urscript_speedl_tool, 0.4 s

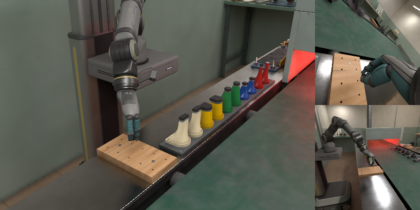R -63 434 715, 0 100 0, 12 0 -99, 4, tips 13 30 104, 20 47 106, 5 48 105. Base. Camera 1277, 0 44 90, 100 0 0

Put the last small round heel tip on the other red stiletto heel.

speedl(in_tool([0.196, -0.162, -0.102, 0.00, 0.00, 0.00]), a=5)
rq_move(255)
set_thumb([0.000, 0.000, 0.000])
set_index([0.000, 0.000, 0.000])
set_middle([0.000, 0.000, 0.000])
set_base([0.000, 0.000, 0.000])
